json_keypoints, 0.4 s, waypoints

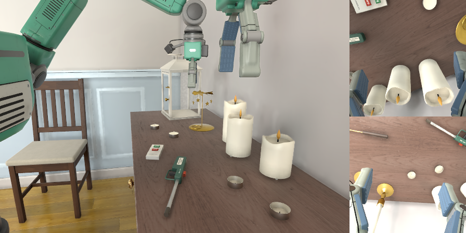R 556 -155 280, -1 0 -100, 1 100 0, 92. L 557 271 209, 0 0 -100, 19 98 0, 111. Camera 443 -491 298, 7 97 -25, 100 -7 0
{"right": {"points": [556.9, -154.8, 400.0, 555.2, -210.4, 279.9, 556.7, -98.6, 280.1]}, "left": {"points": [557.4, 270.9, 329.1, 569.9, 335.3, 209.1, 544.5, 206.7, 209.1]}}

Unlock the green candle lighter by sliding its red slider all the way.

{"right": {"points": [545.2, -102.0, 369.1, 543.1, -129.9, 249.0, 544.1, -73.0, 249.2]}, "left": {"points": [554.2, 267.8, 324.7, 582.0, 288.8, 204.1, 526.9, 239.0, 205.5]}}
